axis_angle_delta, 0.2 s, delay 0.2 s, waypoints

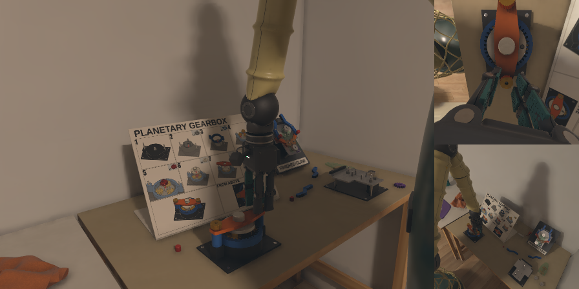R 514 -234 101, 1 -1 -100, 82 -57 1, 32. Base. Camera 198 386 431, 56 -79 -26, -82 -57 -3

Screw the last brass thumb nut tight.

position: -1.0 1.1 3.6; rotation: -0.73 0.25 0.64 0.5; gripper: 6.8
base: 0.0 0.0 0.0
